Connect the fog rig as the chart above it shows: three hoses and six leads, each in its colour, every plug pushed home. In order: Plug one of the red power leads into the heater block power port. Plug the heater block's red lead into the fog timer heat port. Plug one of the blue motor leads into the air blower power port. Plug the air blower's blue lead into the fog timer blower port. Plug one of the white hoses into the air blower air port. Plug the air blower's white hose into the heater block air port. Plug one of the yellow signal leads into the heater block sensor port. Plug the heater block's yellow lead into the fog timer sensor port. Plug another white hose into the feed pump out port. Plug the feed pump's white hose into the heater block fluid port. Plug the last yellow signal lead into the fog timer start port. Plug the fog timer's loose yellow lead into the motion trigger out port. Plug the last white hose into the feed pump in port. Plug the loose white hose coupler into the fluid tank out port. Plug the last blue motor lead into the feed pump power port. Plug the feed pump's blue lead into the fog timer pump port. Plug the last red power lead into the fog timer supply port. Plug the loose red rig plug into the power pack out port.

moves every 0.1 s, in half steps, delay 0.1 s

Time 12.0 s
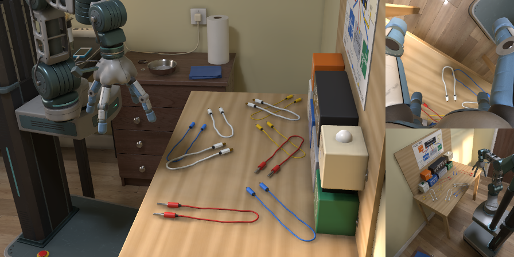C528 R442637545500600500537500593160t500407658i593500658m500593658r407500658e391565596

hold
R500494500
R500480500e500482500
R500464500e500464500
R500452500e500454500
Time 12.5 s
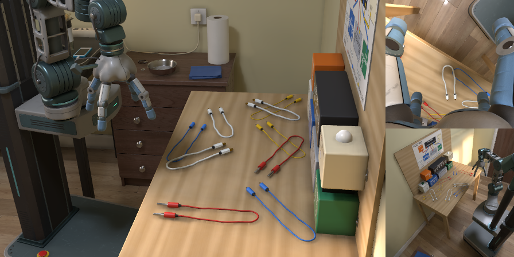C528 R442634545500600500537500593160t500407658i593500658m500593658r407500658e391564596

R500450500e500456500
R500452500e500458500
R500462500e500458500
R500478500e501464498
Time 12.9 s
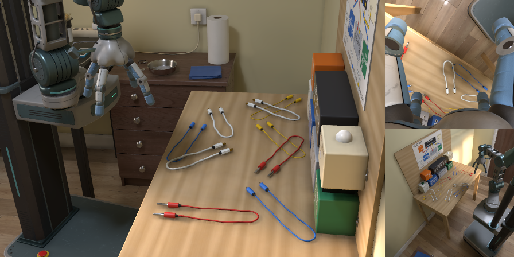C528 R442623545500600500537500593160t500407658i593500658m500593658r407500658e391555596

hold
hold
hold
hold
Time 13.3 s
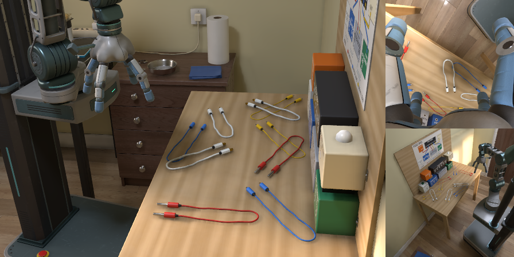C528 R442622545500600500537500593160t500407658i593500658m500593658r407500658e391550595

hold
B500500497
B501500489
B502500477
B502500465
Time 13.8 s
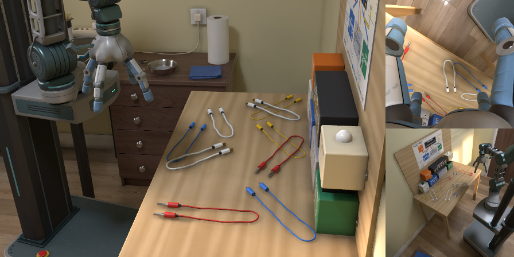C528 R441622544500600500538500593160t500407658i593500658m500593658r407500658e390550595

R498500499 B502500455
B503500447
B504500440
B504500433
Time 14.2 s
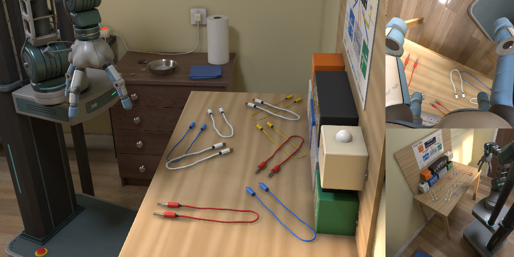C528 R428622535500600500550500587160t500407658i593500658m500593658r407500658e384550592

R498500499 B505500428
B505500424
B505500422
B505500422
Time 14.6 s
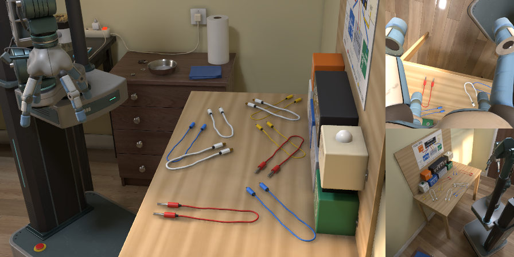C528 R404622524500600500567500574160t500407658i593500658m500593658r407500658e374550589

B505500424
B504500426
B504500431
B504500437
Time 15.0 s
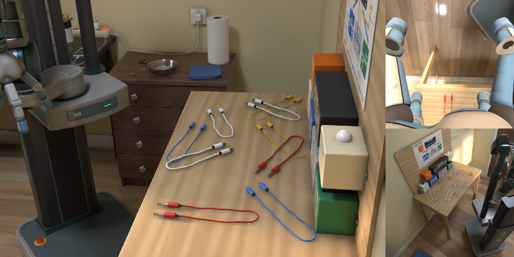C528 R376622518500600500583500556160t500407658i593500658m500593658r407500658e363550589

B504500445
B503500454
B502500464
R502500501 B502500475
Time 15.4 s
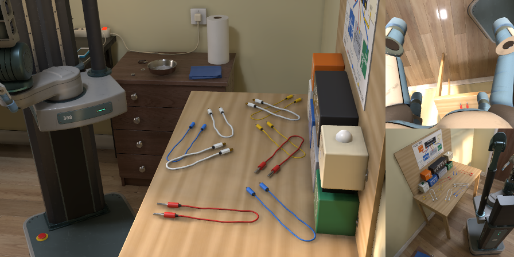C528 R355622518500600500591500541160t500407658i593500658m500593658r407500658e354550590

R502500499 B501500486
R504500499 B503500496
R502498501 B512500500
B527500501
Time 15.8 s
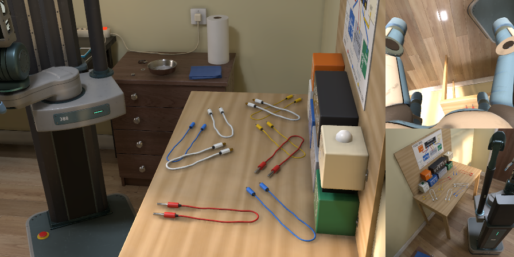C528 R349622519500600500593500536160t500407658i593500658m500593658r407500658e352550590

B541500500
B550500499
B554500499
B553500499
